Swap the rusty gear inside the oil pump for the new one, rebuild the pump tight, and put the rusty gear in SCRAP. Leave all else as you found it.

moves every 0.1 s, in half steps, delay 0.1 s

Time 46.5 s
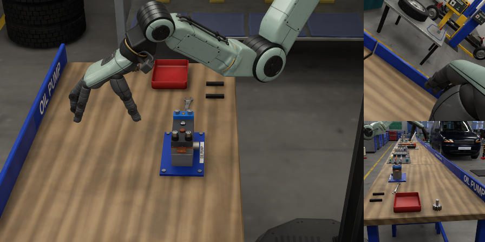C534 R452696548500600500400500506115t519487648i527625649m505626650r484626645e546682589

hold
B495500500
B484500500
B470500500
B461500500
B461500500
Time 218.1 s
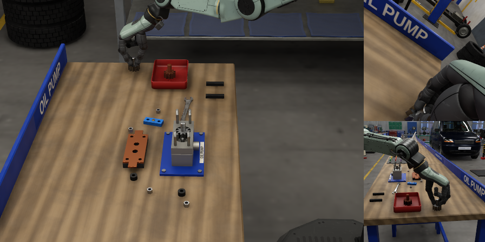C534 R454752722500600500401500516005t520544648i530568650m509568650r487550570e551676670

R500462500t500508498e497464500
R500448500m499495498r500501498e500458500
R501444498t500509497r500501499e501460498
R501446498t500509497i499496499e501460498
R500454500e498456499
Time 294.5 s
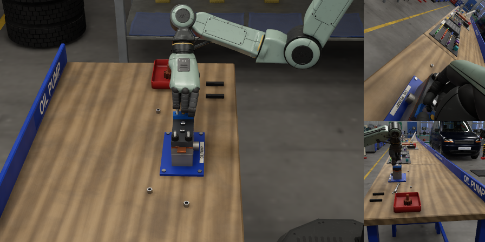C534 R500735610500600500499500400005t523540629i524575631m508552589r486548580e578692625

R480500483
R501500471
R526498477
R545500493
R538502515t504502499
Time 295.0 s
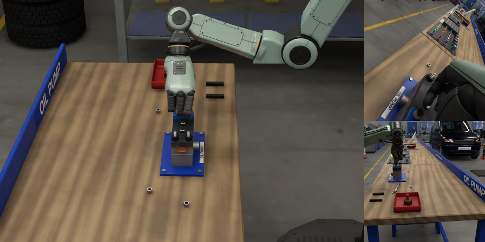C534 R501734607500600500498500400009t517535630i524574631m508552589r486548580e580693624

R520502527t507505498
R494500523t503503499
R475502511t500501500
R466500503t499500500
R464500499
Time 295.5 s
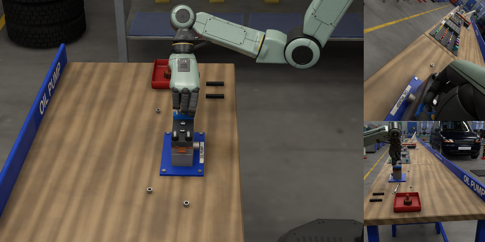C534 R500735610500600500499500400005t523540629i524576631m508552589r486548580e578692625

R480500483
R499500470
R526498477
R545500493
R539502514
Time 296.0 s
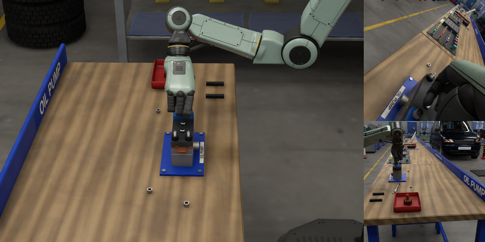C534 R501734607500600500498500400008t517536630i524574631m508552589r486548580e580693624

R523504526t507504499
R494500523t503503499
R475500511t501500500
R466500503t499500500
R464500501
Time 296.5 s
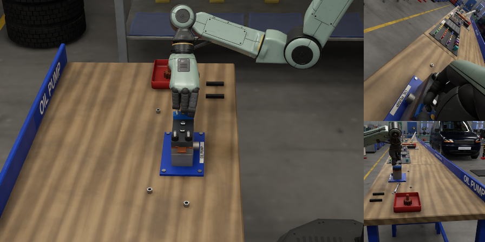C534 R500735610500600500499500400006t523539629i524576631m508552589r486548580e578692625

R480500500
hold
hold
hold
hold
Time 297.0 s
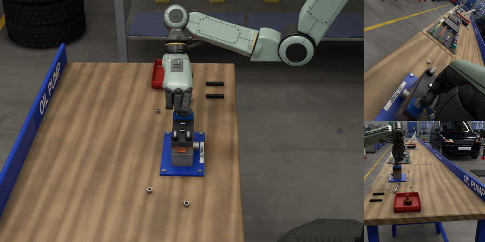C534 R497735611500600500498500400005t522540629i524574631m508552589r486548580e576691625

R499502484
R504500471
R526500477
R545500493
R539502514
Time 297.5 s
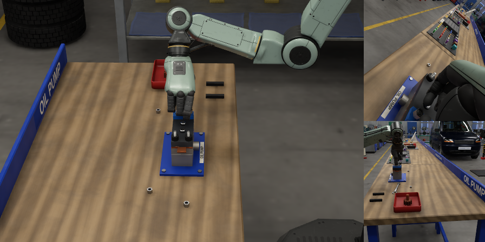C534 R501735607500600500498500400008t516536630i524574631m508552589r486548580e580693624

R522504528t507504499
R494500523t504503499
R475500511t501501500
R466500503t499500500
R465500497
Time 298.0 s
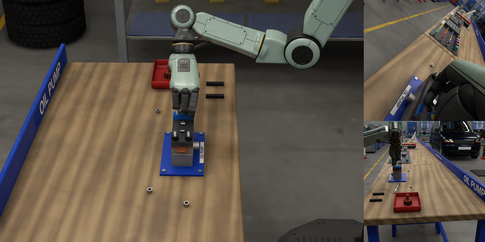C534 R500735610500600500499500400005t523540629i524576631m508552589r486548580e578692625

R480500483
R501500471
R526500477
R545500493
R538502515
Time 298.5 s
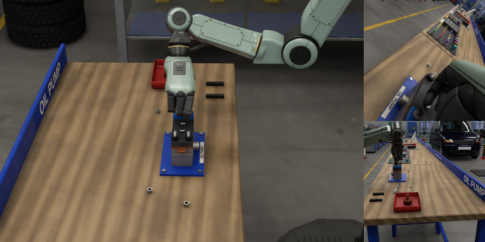C534 R501735607500600500498500400009t517535630i524574631m508552589r486548580e580693624

R520504527t507504498
R494500523t504503498
R475500511t501501500
R466500503t499500500
R465500497
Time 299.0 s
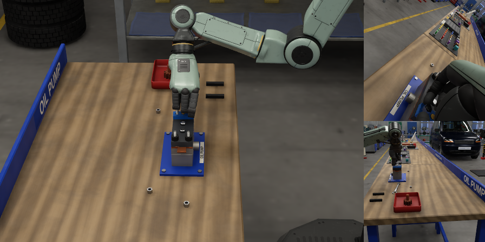C534 R500735610500600500499500400006t523539629i524576631m508552589r486548580e578692625

R482500484
R501500471
R526500477
R545500493
R539502514
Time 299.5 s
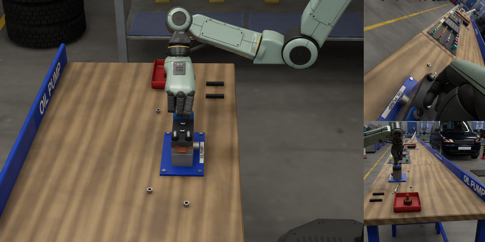C534 R501735607500600500498500400008t517536630i524574631m508552589r486548580e580693624

R520504527t507504499
R494500523t503503499
R475500511t500501500
R466500503t499500500
R464500499
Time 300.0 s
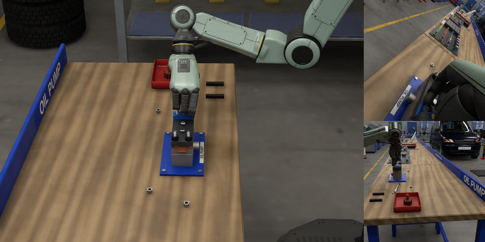C534 R500735610500600500499500400005t523540629i524576631m508552589r486548580e578692625

R480500483
R501500471
R526498477
R545500493
R539502514
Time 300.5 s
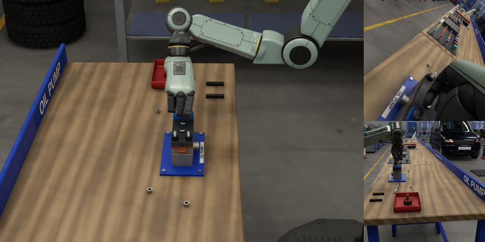C534 R501735607500600500498500400009t517536630i524574631m508552589r486548580e580693624

R520502527t506504498
R492500521
R475502511t501501500
R468502504
R467500498t499500500
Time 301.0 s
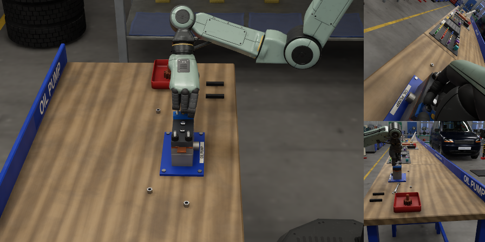C534 R500735610500600500499500400006t523539629i524576631m508552589r486548580e578692625

R480500483
R499500470
R526498477
R544498494
R538502515t504502500
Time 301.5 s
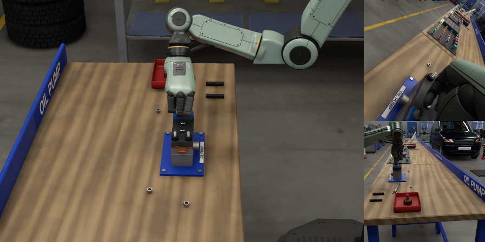C534 R501735607500600500498500400008t517536630i524574631m508552589r486548580e580693624

R523504526t507504499
R508500520
Rt500501500
Rt499500500
hold
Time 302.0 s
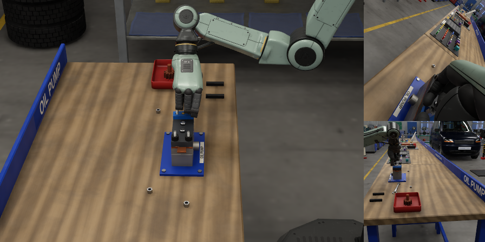C534 R504735610500600500499500400004t523540629i524574631m508552589r486548580e582694625

hold
hold
hold
hold
hold
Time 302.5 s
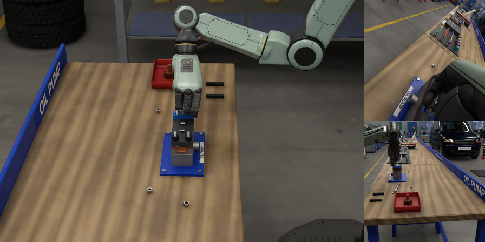C534 R504735610500600500498500400005t522539629i524574631m508552589r486548580e582694625

hold
R488498503
R474498506
R466500503
R465502497
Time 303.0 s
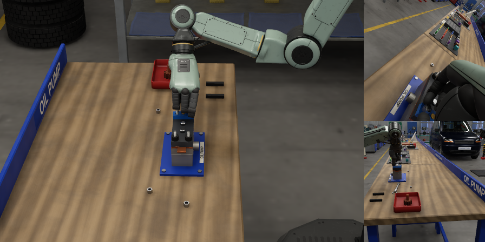C534 R500735611500600500499500400006t522539629i523576632m508552589r486548580e578692625

R480502483
R499500470i500498499
R526498477i500499500
R546498494
R538502515
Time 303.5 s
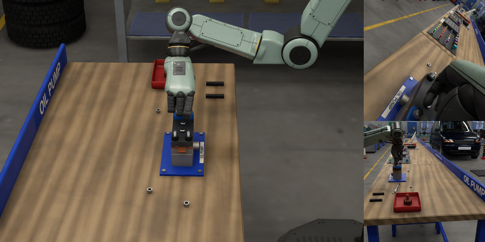C534 R501735607500600500498500400008t517536630i524573631m508552589r486548580e580693624

R520504527t506504498
R494500523
R475500511t500501500
R466500503t499500500
R462500497i500498499
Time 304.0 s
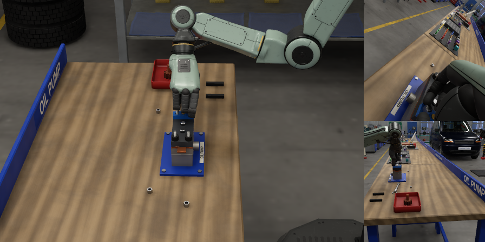C534 R500735610500600500499500400006t522539629i523576632m508552589r486548580e578692625

R479502485i500497498
R500500473
R528498475i500499500
R545498493i500500501
R539502514t504502500
